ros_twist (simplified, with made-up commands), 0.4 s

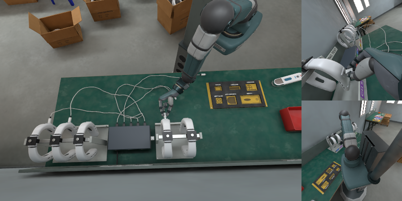R 99 -547 180, 61 -72 -34, -79 -60 -15, 0, tips 10 36 124, 19 56 127, 7 45 63. Base. Camera 208 -730 989, -25 22 -94, 72 70 -3

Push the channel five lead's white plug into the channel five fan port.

twist: {linear: {x: -0.006, y: 0.008, z: 0.001}, angular: {x: 0.00, y: 0.00, z: 0.00}}
gripper: {position: 0.000}
thumb: {thumb_x: 0.000, thumb_y: 0.000, thumb_z: 0.000}
index: {index_x: 0.000, index_y: 0.000, index_z: 0.000}
middle: {middle_x: 0.000, middle_y: 0.000, middle_z: 0.000}
cmd_vel: {linear: {x: 0.000, y: 0.000}, angular: {z: 0.000}}
